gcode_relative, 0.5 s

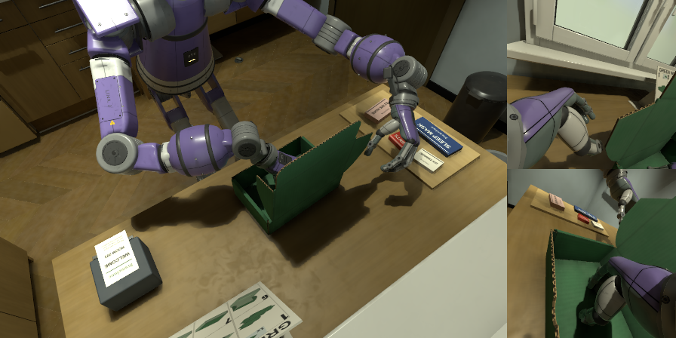R 509 15 18, 0 0 -100, 65 76 0, 42, tips 15 18 125, 21 75 125, 4 75 125, -12 76 121. L 647 176 131, -8 -76 -65, -100 10 0, 41, tips 15 -19 124, 21 -75 126, 4 -75 125, -13 -75 121. Base. Camera 874 -295 722, -53 29 -79, 58 81 -9

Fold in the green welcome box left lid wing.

T1 G91 G1 X0.0 Y0.0 Z0.0 A0.0 B0.0 C0.0 S41.0
T1 M100 (thumb) -0.3 1.1 0.0
T1 M100 (index) -1.1 0.1 -0.6
T2 G91 G1 X-44.2 Y-14.4 Z2.2 A0.0 B-0.1 C-0.4 S41.0
